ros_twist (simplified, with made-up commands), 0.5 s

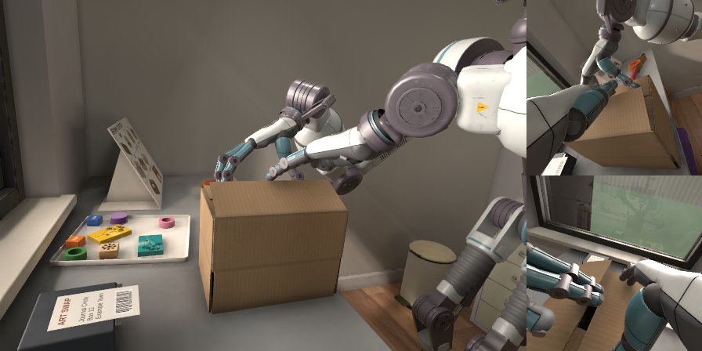R 764 -34 980, 5 34 -94, 100 -2 5, 119, tips 22 -35 139, 30 150 140, 7 151 140. L 710 111 988, 7 -15 -99, -41 90 -17, 30, tips 73 -128 92, 38 -177 120, 8 -180 136. Base. Camera 998 587 1177, -33 -91 -25, -94 32 7

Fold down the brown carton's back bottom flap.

right_twist: {linear: {x: 0.000, y: 0.001, z: 0.001}, angular: {x: 0.00, y: 0.00, z: 0.00}}
right_gripper: {position: 0.119}
right_thumb: {thumb_x: -0.003, thumb_y: -0.004, thumb_z: -0.002}
right_index: {index_x: 0.000, index_y: 0.000, index_z: 0.000}
right_middle: {middle_x: -0.002, middle_y: -0.002, middle_z: 0.001}
left_twist: {linear: {x: 0.002, y: -0.055, z: -0.102}, angular: {x: -0.28, y: -0.14, z: 0.01}}
left_gripper: {position: 0.035}
left_thumb: {thumb_x: 0.000, thumb_y: 0.000, thumb_z: 0.000}
left_index: {index_x: 0.000, index_y: 0.000, index_z: 0.000}
left_middle: {middle_x: -0.002, middle_y: -0.019, middle_z: -0.020}
cmd_vel: {linear: {x: 0.000, y: 0.000}, angular: {z: 0.000}}
